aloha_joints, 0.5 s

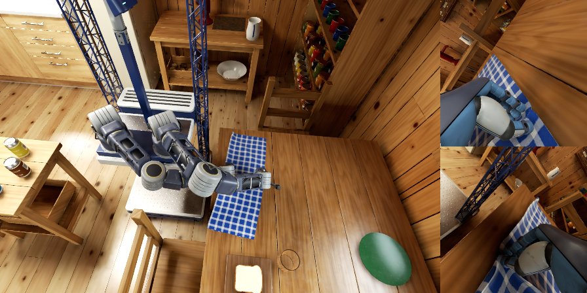R joints -44 97 79 67 -57 63 -76, 244 439 14, 0 1 -100, -100 9 0, 0, tips 12 32 104, 16 43 105, 4 42 105, -10 38 103. L joints 34 79 -56 96 33 40 84, 259 627 14, 0 0 -100, 100 -10 0, 14, tips 12 -13 104, 17 -39 104, 3 -39 105, -11 -38 102. Torso joints 528. Camera 866 434 1116, -59 -3 -81, -9 100 2
[0.596, 1.373, -0.973, 1.672, 0.583, 0.697, 1.463, 0.17, 0.012, -0.013, 0.104, 0.017, -0.039, 0.104, 0.003, -0.039, 0.105, -0.011, -0.038, 0.102, -0.764, 1.700, 1.385, 1.176, -0.987, 1.105, -1.322, 0.00, 0.012, 0.032, 0.104, 0.016, 0.043, 0.105, 0.004, 0.042, 0.105, -0.010, 0.038, 0.103, 0.528]

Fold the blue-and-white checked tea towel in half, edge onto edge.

[0.595, 1.378, -0.970, 1.669, 0.586, 0.697, 1.467, 0.00, 0.018, -0.063, 0.082, 0.015, -0.016, 0.090, 0.005, -0.025, 0.098, -0.011, -0.039, 0.102, -0.765, 1.706, 1.382, 1.173, -0.987, 1.106, -1.325, 0.00, 0.019, 0.071, 0.078, 0.015, 0.018, 0.091, 0.005, 0.030, 0.097, -0.010, 0.039, 0.103, 0.528]
